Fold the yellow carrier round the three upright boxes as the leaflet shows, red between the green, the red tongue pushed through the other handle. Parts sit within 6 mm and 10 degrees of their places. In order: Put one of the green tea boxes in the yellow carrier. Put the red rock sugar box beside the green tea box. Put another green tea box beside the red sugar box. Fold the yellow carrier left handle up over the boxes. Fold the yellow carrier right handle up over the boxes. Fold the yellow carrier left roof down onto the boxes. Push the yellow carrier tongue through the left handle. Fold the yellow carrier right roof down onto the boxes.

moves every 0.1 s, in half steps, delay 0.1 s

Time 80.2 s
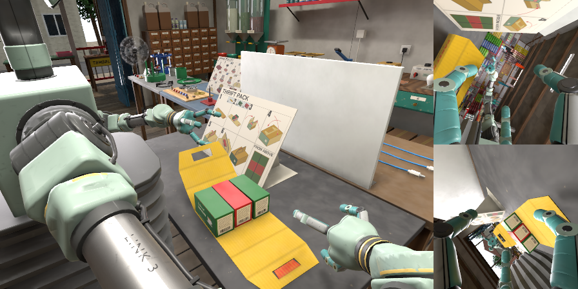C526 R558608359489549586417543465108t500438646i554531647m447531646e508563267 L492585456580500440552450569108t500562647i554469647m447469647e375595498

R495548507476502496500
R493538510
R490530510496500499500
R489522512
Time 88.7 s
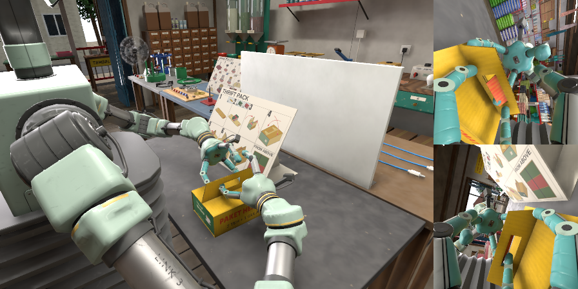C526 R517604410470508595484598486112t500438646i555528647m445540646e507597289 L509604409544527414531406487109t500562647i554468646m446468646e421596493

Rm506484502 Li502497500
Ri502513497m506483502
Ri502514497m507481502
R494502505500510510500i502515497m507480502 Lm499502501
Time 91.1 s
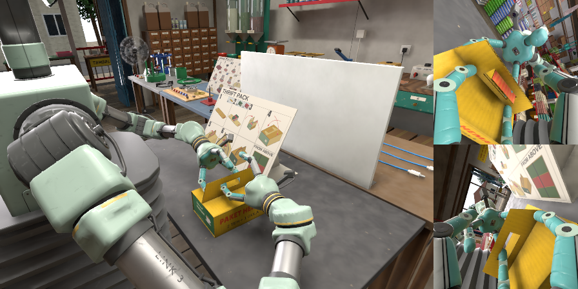C526 R517604409458510590494599487105t500438646i551533647m447523647e508597292 L506607408548528417510404473109t500562647i555467647m445473647e418597493

R507504497477466501500i504512497m497499499 L502502497497500501500i502498499m501494499
R504504498484478501500i505512497m498502499 Li502498500
Rm501508500 Lm501493500
Ri507512497m502509500 Li502499500m501492500
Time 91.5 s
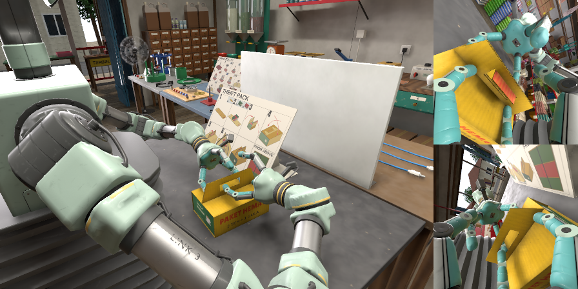C526 R517604408444520580499597476106t500438646i549535647m444523646e517591298 L506607408548528417511404474108t500562647i554468646m446473646e418597493

Ri508511497 Lm501491500
Lm501491500
Ri509510497 Lm501490500
R501504498496500499500 L503498499498502503500i501500500
R499500497493498493500i510509497 L502490501495500507500m501489499
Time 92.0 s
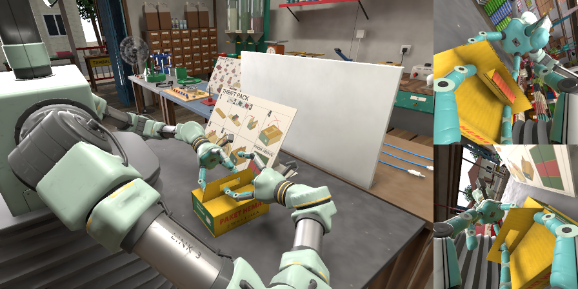C526 R517604408443520580500597476107t500438646i550535647m446531646e517591299 L506607408548528417511404474109t500562647i555467646m446472647e418597493

R503498492492500490500i510509497 L500484507494498508500
R509494484492504490500i510508498 L494482515494494505500i500501501m500491499
R517492465496510492500i509507498 L481482535495490504500m499495499
R526490445497514493500i507505499 L465482554497488505500i498501500m499501500
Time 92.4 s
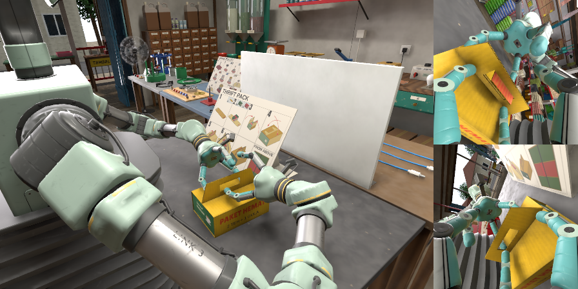C526 R518604407444525579505596473110t500438646i554536646m446531646e518588298 L507606409548528417515404477111t500562647i556467646m448463646e418596494

R538486424499518497500i504503499 L452482574497484505500m499506501
R547482414498520499500i501500500 L444480585497482505500m499507501
R551480411500522500500i497495501 L444478588497478505500
R548478416500524500500i494492501 L448476583495476504500
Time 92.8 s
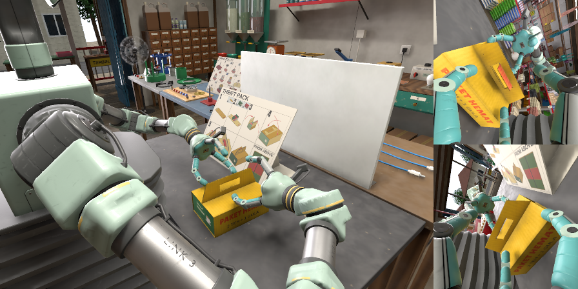C526 R524602396452527583505596472115t500438646i561540645m446531646e515583287 L500603420554528421520404480110t500562647i554469647m446466647e406593499

R540480431500522500500i494493501 L457476570495480504500
R530480446500518500500 L465480554496484502500
R518486466i498498501 L479486534499490502500
L489492516499494502500
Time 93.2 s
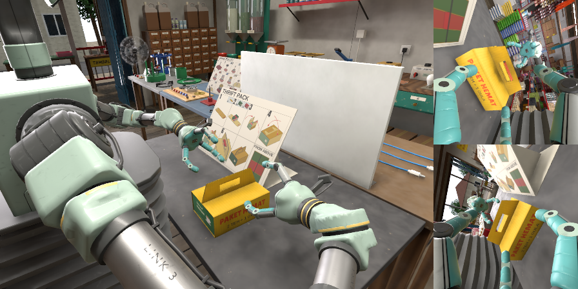C526 R532599384463528589501596471109t500438646i555532646m446531646e511577276 L493599432563527427524404485109t500562647i554469647m446468647e392588504

hold
hold
hold
hold
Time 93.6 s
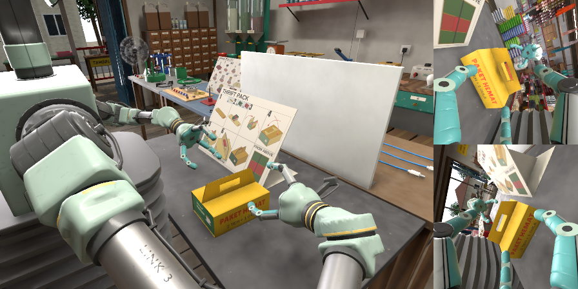C526 R533599382465527590501596471108t500438646i554532647m446531646e510576275 L492599435565527429525404486109t500562647i554469647m446468647e389587505

hold
hold
R498498499
hold
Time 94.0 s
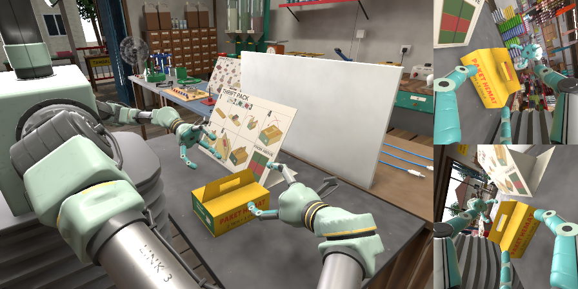C526 R533599382465527590501596471108t500438646i554532647m446531646e510576274 L492599435565527429525404486109t500562647i554469647m446468647e389587505

hold
hold
hold
hold
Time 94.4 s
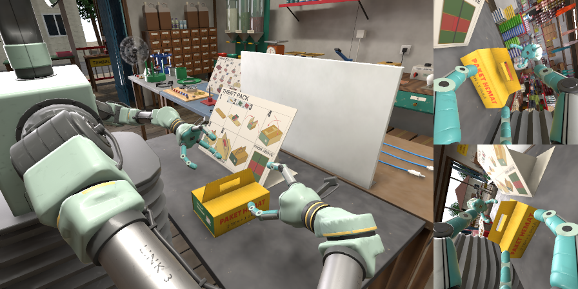C526 R533599382465527590501596471108t500438646i554532647m446531646e510576274 L492599435565527429525404486109t500562647i554469647m446468647e389587505

done
